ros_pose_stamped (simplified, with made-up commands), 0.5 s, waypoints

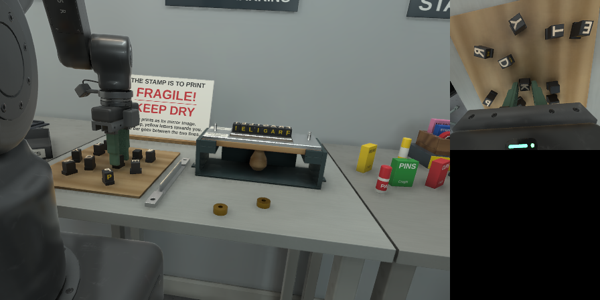R 491 81 24, 0 0 -100, 99 -12 0, 27. Base. Camera -85 -207 251, 95 8 -31, 10 -99 6
pose: {position: {x: 0.4912, y: 0.0808, z: 0.0245}, orientation: {x: -0.748, y: -0.663, z: 0.002, w: 0.001}}
gripper: {position: 0.0272}
base: {forward: 0.0000, left: 0.0000, turn_left: 0.000}

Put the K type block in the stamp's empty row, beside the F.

pose: {position: {x: 0.4909, y: 0.0805, z: 0.0378}, orientation: {x: -0.748, y: -0.663, z: 0.003, w: 0.001}}
gripper: {position: 0.0122}
